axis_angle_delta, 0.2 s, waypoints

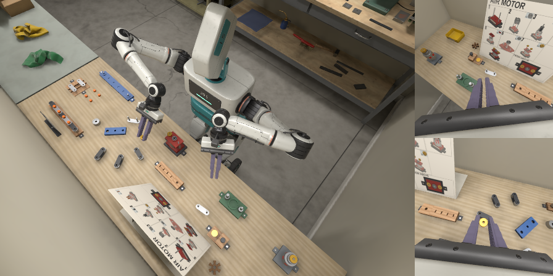R 467 -129 138, 60 4 -80, 6 -100 0, 25. L 411 287 223, 47 33 -82, 57 -82 0, 9. Base. Camera 700 456 1151, -38 -29 -88, -65 76 3

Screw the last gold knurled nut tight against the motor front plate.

right position: -8.8 11.2 1.2; rotation: -0.02 -0.01 1.00 2.7; gripper: 1.9
left position: 0.0 0.0 0.0; rotation: -0.39 0.19 0.90 0.7; gripper: 1.0
base: 0.0 0.0 0.0
